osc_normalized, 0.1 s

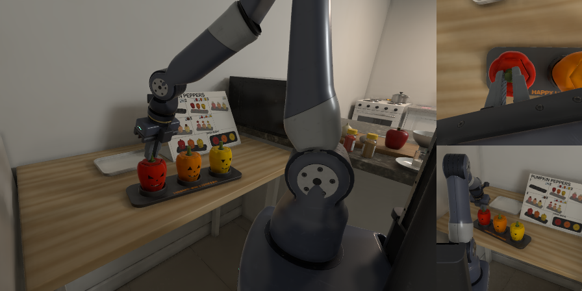R 497 -52 992, 37 -13 -92, -32 -95 0, 12. Base. Camera 116 431 1237, 32 -89 -33, -93 -35 5

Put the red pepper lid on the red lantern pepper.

[0.000, 0.000, 0.000, 0.000, 0.000, 0.000, 0.38, 0.000, 0.000, 0.000]
